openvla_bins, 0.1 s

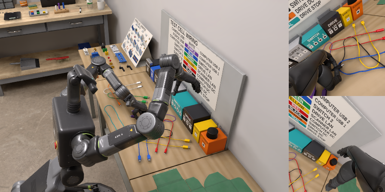R 204 -24 1395, 0 81 59, 93 -21 29, 96, tips 15 -12 123, 21 106 124, 4 106 125, -13 107 122, -28 104 102. L -16 147 1712, 3 89 46, -98 12 -16, 0, tips 18 -37 105, 18 -57 107, 6 -45 62, -10 -43 56, -22 -42 51. Base. Camera 1183, 0 -81 -59

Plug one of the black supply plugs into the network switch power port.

128 128 128 128 128 128 255 128 128 128 128 128 128 128 128 128 128 128 128 128 128 128 132 125 132 128 117 119 0 128 128 128 128 128 128 128 128 128 128 128 128 128 128 128 128 128 128
